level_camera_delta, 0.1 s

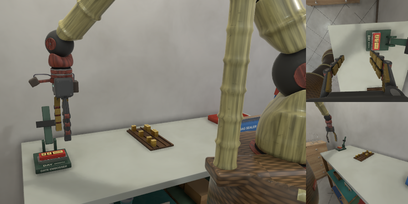R -277 314 792, 1 100 -1, -45 1 89, 90. Camera 1281, 1 25 97, 100 -3 0

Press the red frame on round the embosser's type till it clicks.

done
